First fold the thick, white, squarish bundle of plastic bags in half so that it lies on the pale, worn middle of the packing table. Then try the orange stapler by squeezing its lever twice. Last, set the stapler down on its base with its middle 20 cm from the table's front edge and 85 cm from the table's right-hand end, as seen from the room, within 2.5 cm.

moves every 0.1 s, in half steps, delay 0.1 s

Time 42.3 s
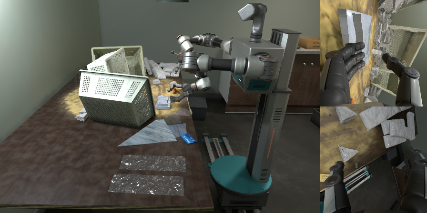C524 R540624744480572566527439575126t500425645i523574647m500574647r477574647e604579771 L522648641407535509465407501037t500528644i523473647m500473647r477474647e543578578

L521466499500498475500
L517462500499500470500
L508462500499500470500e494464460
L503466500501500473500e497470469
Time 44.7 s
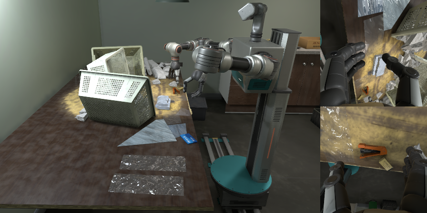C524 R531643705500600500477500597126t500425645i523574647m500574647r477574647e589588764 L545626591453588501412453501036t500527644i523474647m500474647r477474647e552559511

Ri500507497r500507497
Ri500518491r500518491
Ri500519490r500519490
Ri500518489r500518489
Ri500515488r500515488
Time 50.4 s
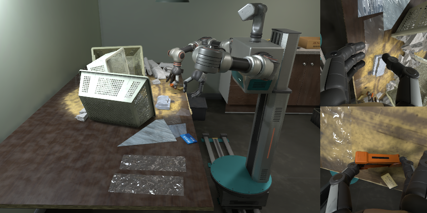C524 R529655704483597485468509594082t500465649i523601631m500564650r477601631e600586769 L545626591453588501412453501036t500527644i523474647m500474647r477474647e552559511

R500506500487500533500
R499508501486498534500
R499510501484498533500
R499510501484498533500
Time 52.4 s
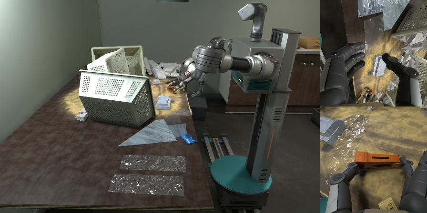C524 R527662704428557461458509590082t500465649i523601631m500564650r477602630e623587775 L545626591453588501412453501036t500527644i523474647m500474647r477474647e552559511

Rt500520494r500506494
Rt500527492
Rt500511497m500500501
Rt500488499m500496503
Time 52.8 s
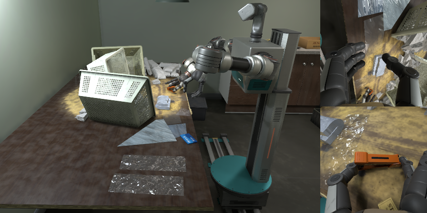C524 R527662704428557461458509590081t500465647i523601631m500563650r477606626e623587775 L545626591453588501412453501036t500527644i523474647m500474647r477474647e552559511

Rt500474497m500492504
Rt500468497m500492504
Rt500466493
R501504501497500500500t500493499m500509497
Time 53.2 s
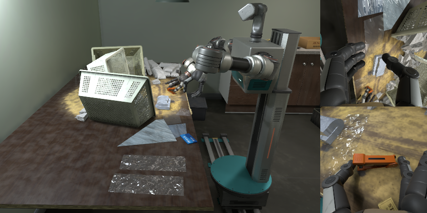C524 R527662704428557461458509590096t500447646i523601631m500561653r477606625e623587775 L545626591453588501412453501036t500527644i523474647m500474647r477474647e552559511

Rt500509502m500511496
Rt500516504
Rt500513503m500506498
hold
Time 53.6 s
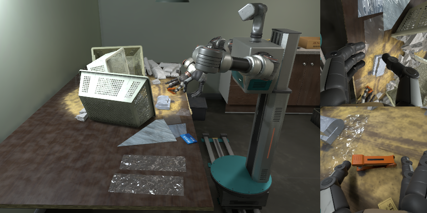C524 R527662704428557461458509590109t500443645i523601631m500570650r477607625e623587775 L545626591453588501412453501036t500527644i523474647m500474647r477474647e552559511

Rt500505501
Rt500504500
hold
Rt500501500
R504492501
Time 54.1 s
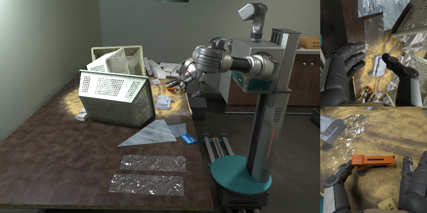C524 R527662704428557461458509590104t500452647i523601631m500573649r477607625e623587775 L545626591453588501412453501036t500527644i523474647m500474647r477474647e552559511

R506476503
R510456504m500502499
R511446506t500502499m500504498r500500499
R510454504m500505497r500499501
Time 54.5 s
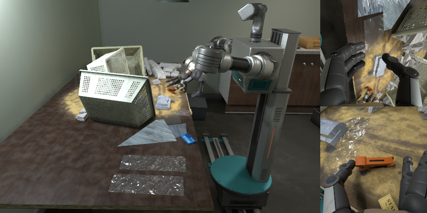C524 R529657705428557461458510590104t500451647i523601631m500573649r477607625e627584776 L545626591453588501412453501036t500527644i523474647m500474647r477474647e552559511

R506468503t500503498m500505497r500499501
R501484501t500503499m500503498
Rt500503499m500499500
Rt500503499r500500499
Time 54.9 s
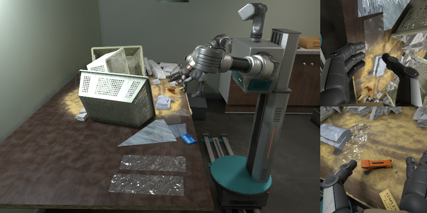C524 R530649706428557460458510590106t500454646i523601631m500578646r477604628e631582776 L545626591453588501412453501036t500527644i523474647m500474647r477474647e552559511

Rm500497500
Rm500498500
Rr500504497
R499502499501500499500t500489500i500468516m500495500r500469515
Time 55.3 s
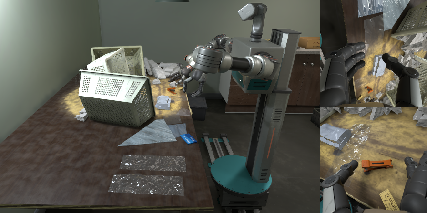C524 R530649706428557460458510590099t500457645i523601631m500574647r477600631e631582776 L545626591453588501412453501036t500527644i523474647m500474647r477474647e552559511

R499504496504500493500t500490500r500468516
R496506493509498489500m500495500
R493508490510498484500i500489503m500496500r500487504
R493508490513498482500i500493501m500496500r500492501
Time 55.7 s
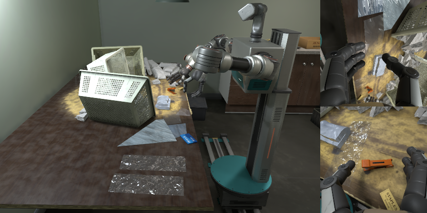C524 R530650705431562462458509590102t500449645i523572646m500569647r477572646e629582776 L545626591453588501412453501036t500527644i523474647m500474647r477474647e552559511

R493508487513498482500t500498500i500494500m500496500
R493508487513498482500t500495500i500495500m500496500r500495500e456504493
R493506490514498480500t500493501i500495500m500496500r500495500
R494504492514498480500t500491500i500495500m500496500r500495500
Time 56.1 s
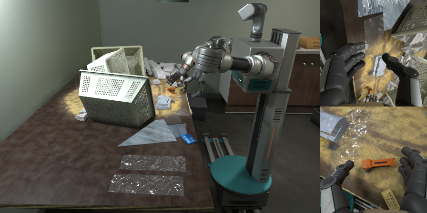C524 R528653702441574467457507590099t500447645i523564647m500564647r477564647e621584775 L545626591453588501412453501036t500527644i523474647m500474647r477474647e552559511

R496504490513498482500i500495500m500496500r500495500
R496502490513498482500i500495500m500496500r500495500
R497502492513498482500i500495500m500496500r500495500
R500500492513498482500i500495500m500496500r500495500
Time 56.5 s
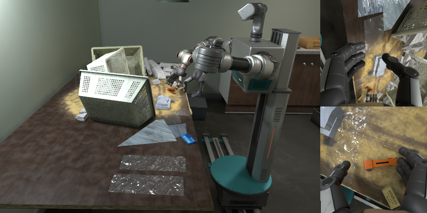C524 R527654701454585474457504590103t500439645i523559647m500559647r477558647e612585773 L545626591453588501412453501036t500527644i523474647m500474647r477474647e552559511

R500498492514498480500i500495500m500496500r500495500
R499496493513498479500i500495500m500496500r500495500
R500494492511496480500i500495500m500496500r500495500
R501492493513496482500i500495500m500496500r500495500
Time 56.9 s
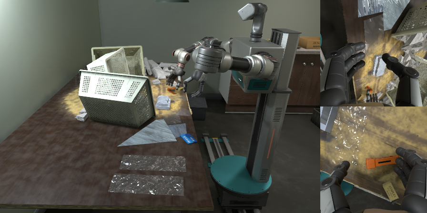C524 R528653699468593482456502590099t500438645i523553647m500554647r477552647e602586770 L545626591453588501412453501036t500527644i523474647m500474647r477474647e552559511

R500490494513498482500i500495500m500496500r500495500
R503488494513498479500i500495500m500496500r500495500
R503488494513496479500i500495500m500496500r500495500
R503486494511496480500i500495500m500496500r500495500
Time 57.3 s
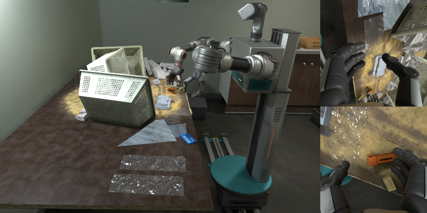C524 R528651698482598490454501589095t500438645i523547646m500550647r477547647e593585766 L545626591453588501412453501036t500527644i523474647m500474647r477474647e552559511

R503486494513498482500i500495500m500495500r500495500
R503488494510498484500i500495500m500495500r500495500
R501492496507498487500i500495500m500495500r500495500
R500494497506500492500i500495500m500495500r500495500
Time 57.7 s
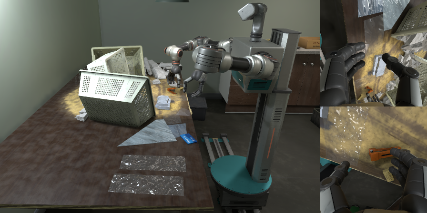C524 R529648697497600498452500588090t500437645i523541646m500545647r477541647e585584761 L545626591453588501412453501036t500527644i523474647m500474647r477474647e552559511

Ri500495500m500495500r500495500
Ri500495500m500495500r500495500
Ri500495500m500495500r500495500
Ri500495500m500495500r500495500
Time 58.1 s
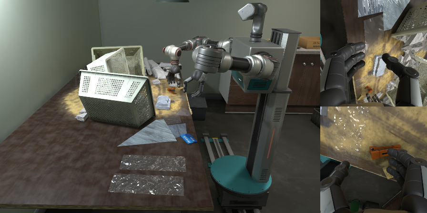C524 R530648696500600500452500588084t500438645i523536646m500539647r477535647e583584760 L545626591453588501412453501036t500527644i523474647m500474647r477474647e552559511

Ri500495500m500495500r500495500
Ri500495500m500495500r500495500
Ri500495500m500495500r500495500
Ri500495500m500495500r500495500
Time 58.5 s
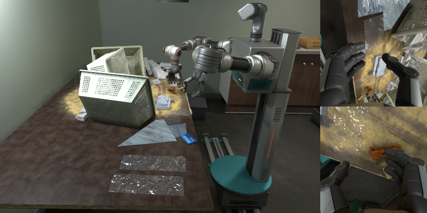C524 R530648696500600500452500588078t500438645i523530647m500534647r477530647e583584760 L545626591453588501412453501036t500527644i523474647m500474647r477474647e552559511

Ri500495500m500495500r500495500
Ri500495500m500494500r500495500
Ri500495500m500494500r500495500
Ri500495500m500494500r500495500
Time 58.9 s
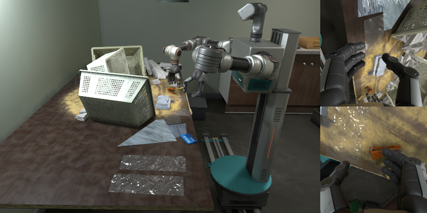C524 R530648696500600500452500588073t500438645i523525647m500528647r477524647e583584760 L545626591453588501412453501036t500527644i523474647m500474647r477474647e552559511

Ri500495500m500494500r500495500
Ri500495500m500494500r500495500
Ri500495500m500494500r500495500
Ri500495500m500494500r500495500
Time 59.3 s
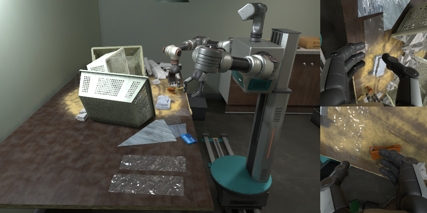C524 R530648696500600500452500588066t500438645i523519647m500521647r477518647e583584760 L545626591453588501412453501036t500527644i523474647m500474647r477474647e552559511

Ri500495500m500494500r500495500
Ri500495500m500494500r500495500
Ri500495500m500494500r500495500
Ri500495500m500494500r500495500
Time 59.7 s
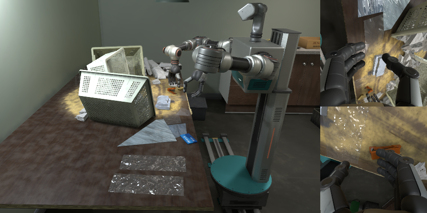C524 R530648696500600500452500588059t500438645i523513647m500514647r477513647e583584760 L545626591453588501412453501036t500527644i523474647m500474647r477474647e552559511

Ri500495500m500494500r500495500
Ri500495500m500494500r500495500
Rt500505501i500499500m500499500r500499500
Rt500519500i500497498m500496498r500496498
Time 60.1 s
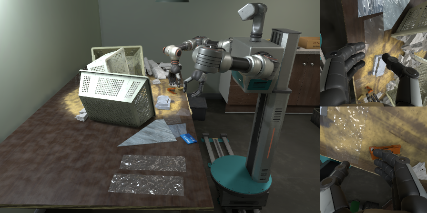C524 R530648696500600500452500588052t500438645i523508647m500507647r477507647e583584760 L545626591453588501412453501036t500527644i523474647m500474647r477474647e552559511

Rt500510500i500498500m500498500r500498500
Rt500511499i500497500m500498500r500498500
Rt500507500
Rt500506500i500499500
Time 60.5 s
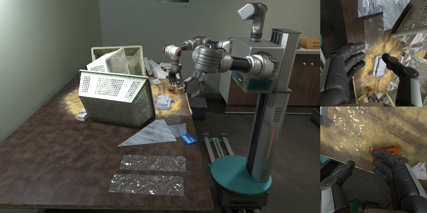C524 R530648696500600500452500588037t500450645i523505646m500505647r477505646e583584760 L545626591453588501412453501036t500527644i523474647m500474647r477474647e552559511

Rt500506500
R500504500t500505500
R500518500t500505500
R500530500t500505500
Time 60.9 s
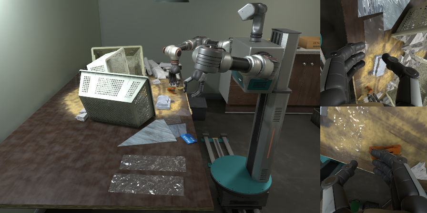C524 R530648696500600500452500588030t500456645i523504646m500504647r477504646e583584760 L545626591453588501412453501036t500527644i523474647m500474647r477474647e552559511

R500532500t500505500
R500530500t500505500
R501530501t500505500
R501530501t500505500
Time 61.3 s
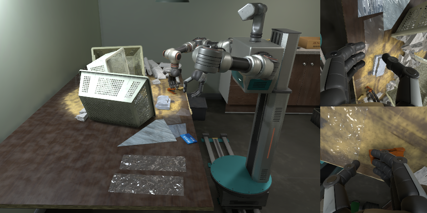C524 R529655696500600500452500588025t500461645i523504646m500504646r477504646e582586759 L545626591453588501412453501036t500527644i523474647m500474647r477474647e552559511

R500530500t500505500
R501536499t500505500
R501538499t500505500
R503538497t500505500
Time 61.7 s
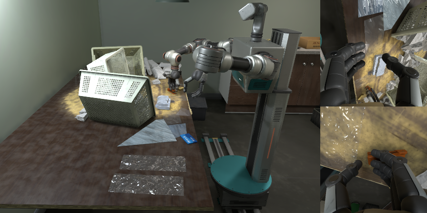C524 R529658697499600500452499588016t500467645i523504646m500500643r477504646e583588759 L545626591453588501412453501036t500527644i523474647m500474647r477474647e552559511

R504536496t500505500
R504534496t500505500m500507507
R503532497t500506499
Rt500505500m500513511e496504496
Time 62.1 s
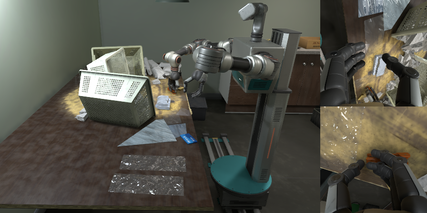C524 R529660697500600500452500588001t500472645i523504646m500491636r477504646e583589759 L545626591453588501412453501036t500527644i523474647m500474647r477474647e552559511

Rt500505500
Rt500501500m500518512
R503530500t500514495i500493497m500513510r500493497
R503540500t500525489i500487494m500508508r500487494
